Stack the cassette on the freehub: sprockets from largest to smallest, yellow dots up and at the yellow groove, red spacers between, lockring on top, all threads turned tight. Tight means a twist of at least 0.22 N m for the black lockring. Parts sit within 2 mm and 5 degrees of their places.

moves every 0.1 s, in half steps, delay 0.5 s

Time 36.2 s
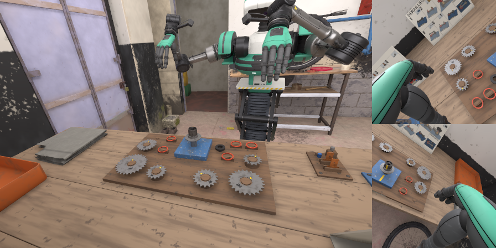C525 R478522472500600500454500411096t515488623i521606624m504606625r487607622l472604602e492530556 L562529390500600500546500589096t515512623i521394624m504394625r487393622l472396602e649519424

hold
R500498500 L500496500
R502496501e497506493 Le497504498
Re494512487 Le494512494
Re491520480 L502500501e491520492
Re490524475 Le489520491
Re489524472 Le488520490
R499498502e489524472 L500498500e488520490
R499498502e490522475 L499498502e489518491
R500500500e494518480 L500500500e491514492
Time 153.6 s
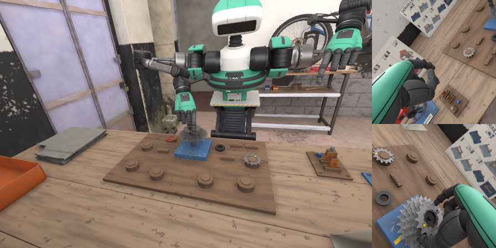C525 R497575399501600499509499400044t515507624i515586626m506545563r490543556l478542551e441514490 L609535387499600500568500573000t533422594i529390622m506460564r490462559l478463554e686524450

Rt500499500i500499500
Ri500501500
Rt500498500i500502500
Rt500498500i500502500
Rt500497500i500503500
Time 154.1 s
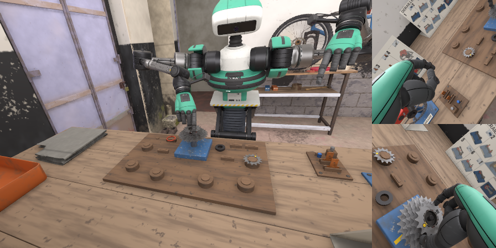C525 R498575399501600499510499400044t515507624i515586626m506545563r490543556l478542551e441515490 L609535387500600500568500573000t533422594i529390622m506460564r490462559l478463554e686524450

Rt500497500i500503500m500499504r500498502l500499501
Ri500503500m500498507r500498506l501498505
Rm500498507r500499505l500499503
Rt500499500m500500506r500499503l501498503
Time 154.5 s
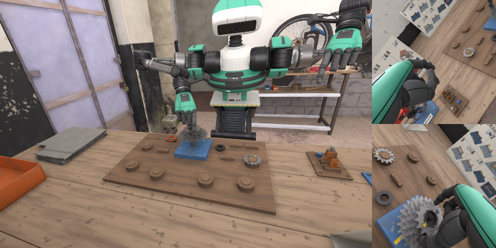C525 R498575399501600499510499401047t515505624i515588626m506545563r490543556l478542551e441515490 L609535387500600500568500573000t533422594i529390622m506460564r490462559l478463554e686524450

Rm500501504r500500502l501499504
Rm500501503r500500502
Rr500500502
R500494500m500500501r500500502l500500502
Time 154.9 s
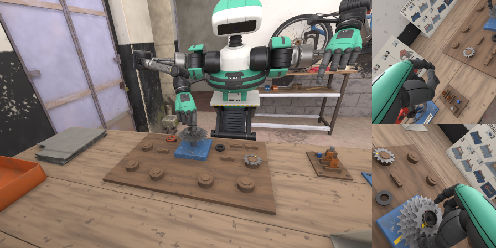C525 R498575399501600499510499401051t515502624i515592626m506543568r490541560l478540554e441515490 L609535387500600500568500573000t533422594i529390622m506460564r490462559l478463554e686524450

R500486500r500500502
R490480508500498500500r500500502
R475482524500494500500r500500502
R454488542500490500500t500505500i500496500
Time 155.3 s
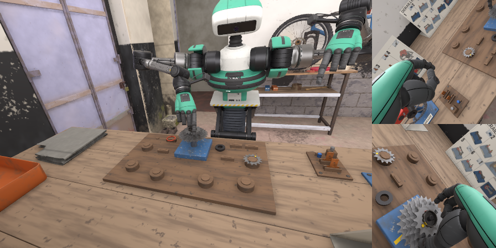C525 R498575399501600499510499401052t515501625i515592626m506544573r490540563l479539558e441515490 L609535387500600500568500573000t533422594i529390622m506460564r490462559l478463554e686524450

R440498557500486500500t500511500i500490500
R430510562497484501500t500503500i500498500
R428524565497484501500t500507500i500494500m500500498r500500498l500501498
R432538561500486500500t500502500i500497500m500500501r499500500l501500500
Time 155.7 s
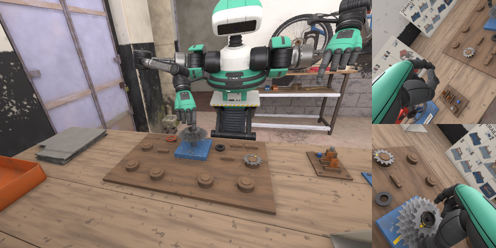C525 R496573400501600499511499401052t515501625i515592626m506544574r490540565l479539560e440515493 L609535387499600501568500573000t533422594i529390622m506460564r490462559l478463554e686524450

R442550553502488501500t500503500m500500501l500500501
R456556539502490501500t500499500i500500499r500500501l500500501
R472556525500494500500t500505500i500495500m500500499r500500499l500500499
R485548512500496500500t500501500i500499500m501500500r501500500l501500500
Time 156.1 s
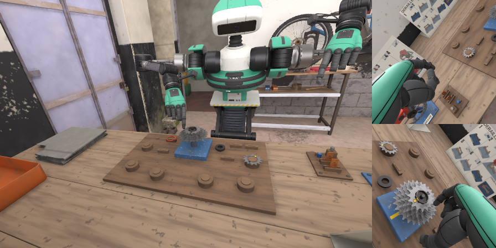C525 R482574413501600497522497402042t515508625i515586626m506544574r490540566l479539559e438523514 L609535387499600501568500573000t533422594i529390622m506460564r490462559l478463554e685524451

R494534506t500501500i500497500m501500500
R499520502i500501500m500500501r500500501
Rm499500500
hold
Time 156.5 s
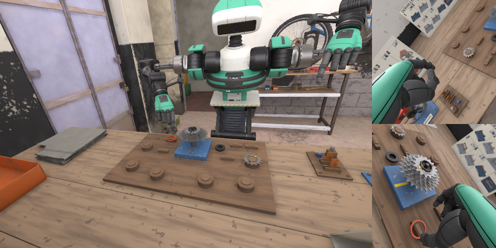C525 R473583421501600498528498404038t515510625i515583625m506544574r490540566l478539560e440529526 L609535387499600500568500573000t533422594i529390622m506460564r490462559l478463554e686524451

hold
R501504498
R500512496
R500520496
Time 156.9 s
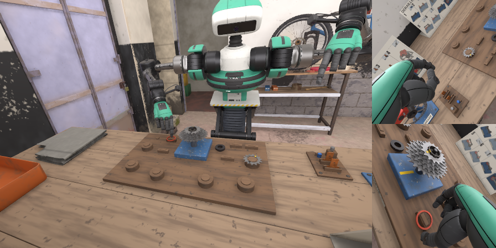C525 R472590422501600498529498404035t515512625i515580625m507544574r490540566l479539560e440530526 L609535387500600500568500573000t533422594i529390622m506460564r490462559l478463554e686524450

R500524496
R500522496
R501520498
R500514500
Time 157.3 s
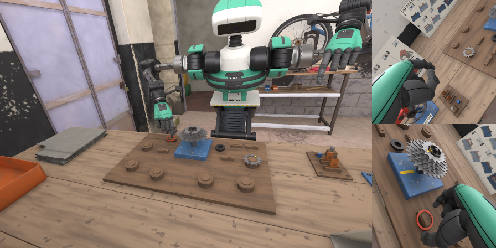C525 R472591422501600498529498404035t515512625i515581625m506544574r490540566l479539560e440529526 L609535387500600500568500573000t533422594i529390622m506460564r490462559l478463554e686524450

R500510500
R500504500
hold
hold
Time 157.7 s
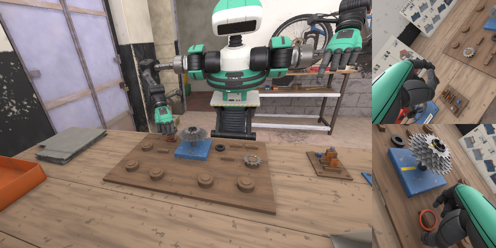C525 R472595421501600498529498404035t515512625i515581625m506544574r490540566l479539560e439529524 L609535387500600500568500573000t533422594i529390622m506460564r490462559l478463554e686524450

Rt500505500i500494500
Rt500511500i500489500
Rt500504500i500497500r500500499l500500499
Rt501508499i501492499m500500498r500500497l500500498
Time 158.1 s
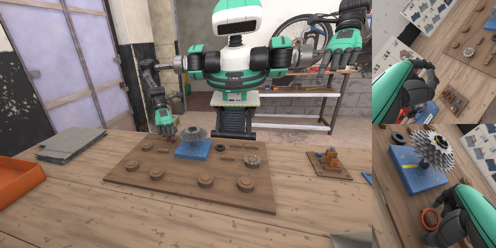C525 R472597421501600498529498404035t515512625i515581625m506544574r490540566l479539560e439529523 L609535387500600500568500573000t533422594i529390622m506460564r490462559l478463554e686524450

Rt500501499i500496499m501500500r500500499l499500500
Rt500506499i500492499m500500499r500500499l500500499
Rt501510498i501489498m500500497r500500497l500500498
Rt501512498i501489498l501501497
Rt501512498i501489498m500500497r500500497
Rm500500497r500500497l501501498
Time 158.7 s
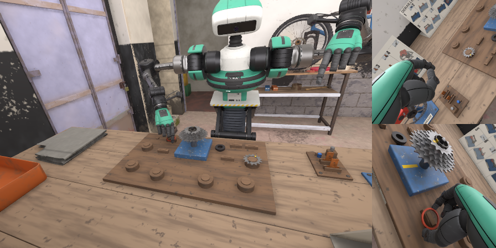C525 R472597421501600498529498404024t515519624i515573625m506544573r490540564l479539559e439529523 L609535387500600500568500573000t533422594i529390622m506460564r490462559l478463554e686524450

Rm500500497l500500498
Rm500500497r500500497l500500498
hold
R500496500m500500497r500501498l500501498
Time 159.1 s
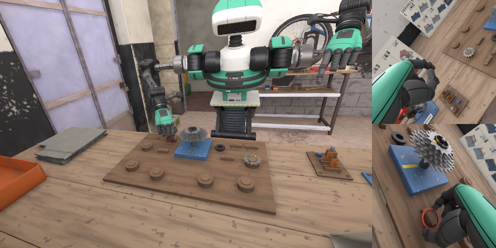C525 R472597421501600498529498404023t515520624i515572625m506544570r490540562l479540556e439529523 L609535387500600500568500573000t533422594i529390622m506460564r490462559l478463554e686524450

R500488500
R500476500
R502464501m500501498r499501499l500501498
R507450497
R515438488500502500500
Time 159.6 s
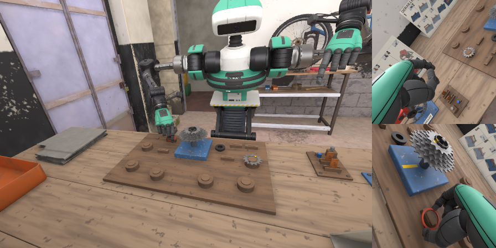C525 R472597421501600498529498404023t515520624i515572625m506544566r490540558l479540553e439529523 L609535387500600500568500573000t533422594i529390622m506460564r490462559l478463554e686524450

R528432475t500512498r500502499
R543432463500504500500
R557438451500506500500e491458428 Le500502500
R565448442500508500500
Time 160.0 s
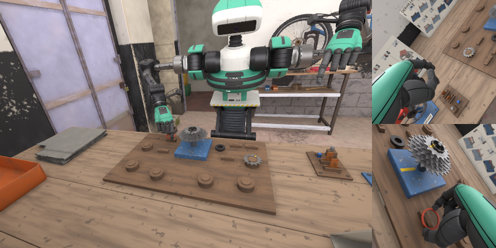C525 R472591421500600498529498404023t515520624i515572625m506544563r490541557l478542551e439529525 L609535387500600500568500573000t533422594i529390622m506460564r490462559l478463554e686524450

R565462442500508500500
R564480448501506498500
R555490454501504498500
R544498461500504500500
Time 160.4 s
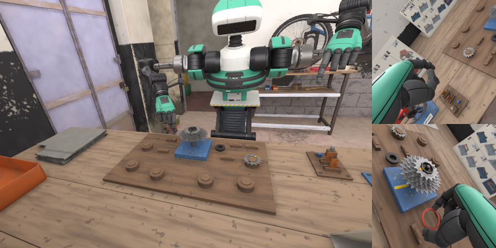C525 R479578416500600498527498404024t514520624i515572625m506545563r490543556l478542551e438524515 L609535387500600500568500573000t533422594i529390622m506460564r490462559l478463554e685524450

R530506472e511484457
R517512485e506492475
R509512494e502498489
R503504499e501498498
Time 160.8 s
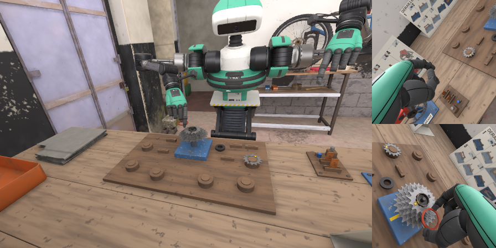C525 R493571403501600499522499403024t514520624i515572625m506545563r490543556l478542550e439516498 L609535387500600500568500573000t533422594i529390622m506460564r490462559l478463554e685524450

hold
R499500502500502500500
hold
hold
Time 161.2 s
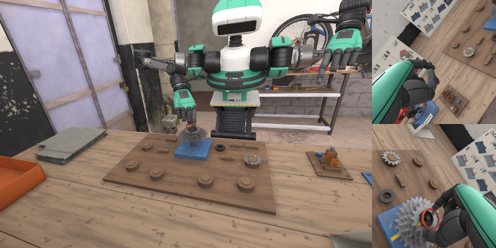C525 R497573399500600499521499402024t514520624i515572625m506545563r490543556l478542550e441514491 L609535387499600501568500573000t533422594i529390622m506460564r490462559l478463554e685524450

hold
hold
R500502500
hold
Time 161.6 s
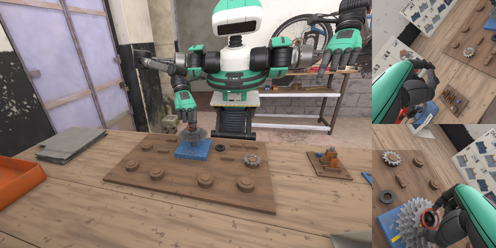C525 R498573399501600498520498402024t514520624i515572625m506545563r490543556l478542550e441514491 L609535387499600500568500573000t533422594i529390622m506460564r490462559l478463554e685525450

R500504500
R502502501498500499500
hold
Rt501509499i501491499
R500500500t500503500i500497500
Rt500499500i500501500
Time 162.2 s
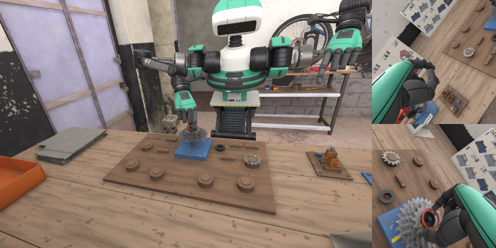C525 R498574399500600498520498402024t514520624i515572625m506545563r490543556l478542550e441514491 L609535387499600500568500573000t533422594i529390622m506460564r490462559l478463554e685525450

Rt500499500
Rt500498500i500502500
Rt500497500i500502500
Rt500495500i500505500m500500502r500499501l500499501
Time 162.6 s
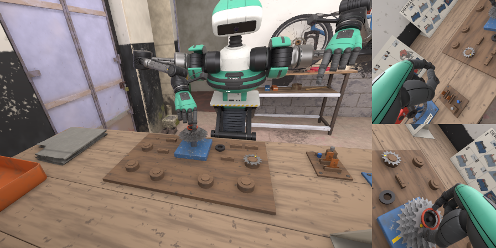C525 R498574399501600498520498402024t514519624i515572626m506545563r490543556l478542550e441514491 L609535387499600500568500573000t533422594i529390622m506460564r490462559l478463554e685525450

Rt500495500m500499506r500500503l501497503
Rt501495500r500499505l500499504
Rt501498500m500500506r500497505l500499503
Rt501501500m500500506r500498505l501499505
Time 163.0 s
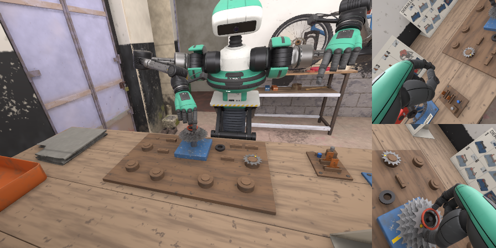C525 R498574399501600498520498402027t514517624i514575626m506545563r490543556l478542550e441514491 L609535387499600500568500573000t533422594i529390622m506460564r490462559l478463554e685525450

Rt500502500r500499504l501499504
Rm500500503l501500504
Rr500500502l500500502
hold
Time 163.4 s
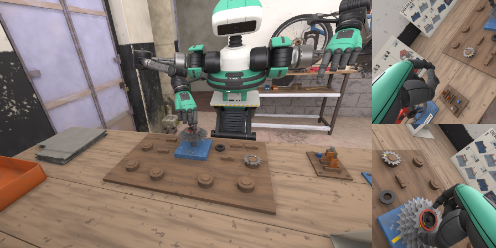C525 R498574399501600498520498402034t515512624i514579625m506544570r490541561l478540555e441514491 L609535387499600500568500573000t533422594i529390622m506460564r490462559l478463554e685525450

R500498500t500498500i501503500r500500501
R500488500t500492500i501509500
R506480499t500489500i500512500
R525480487500506500500t500491500
R548490473502512501500i500504500
